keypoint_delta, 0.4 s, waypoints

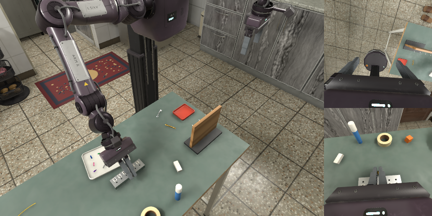R -111 671 340, 46 73 -51, -75 0 -67, 4. L 347 409 751, 0 100 0, -64 0 -77, 110. Camera 712, -1 71 70, 100 1 0

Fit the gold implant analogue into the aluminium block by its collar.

R497510501505498502499498496 L500500501500500499500500499
